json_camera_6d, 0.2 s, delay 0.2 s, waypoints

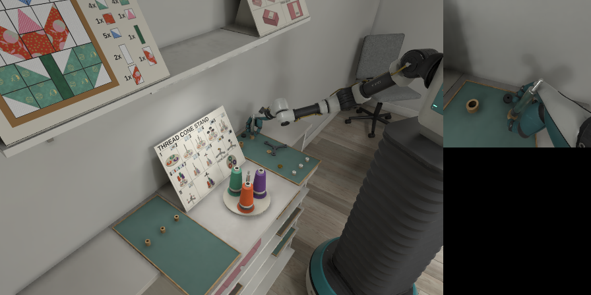R 166 -83 1586, -25 86 44, -60 -49 63, 36, tips 15 21 124, 24 72 125, 7 72 125, -10 40 66, -22 39 59. Base. Camera 941, 1 -80 -61
{"arm": {"position": [0.166, -0.083, 1.586], "rotation": [-0.761, 0.109, -0.639, -0.600, -0.493, 0.631], "gripper": 0.036, "thumb": [0.015, 0.021, 0.124], "index": [0.024, 0.072, 0.125], "middle": [0.007, 0.072, 0.125], "ring": [-0.010, 0.040, 0.066], "little": [-0.022, 0.039, 0.059]}, "base": [0.000, 0.000, 0.000]}

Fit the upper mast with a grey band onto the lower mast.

{"arm": {"position": [0.167, -0.084, 1.585], "rotation": [-0.763, 0.108, -0.638, -0.599, -0.490, 0.634], "gripper": 0.028, "thumb": [0.015, 0.025, 0.124], "index": [0.024, 0.067, 0.125], "middle": [0.006, 0.067, 0.125], "ring": [-0.010, 0.040, 0.066], "little": [-0.021, 0.039, 0.059]}, "base": [0.000, 0.000, 0.000]}
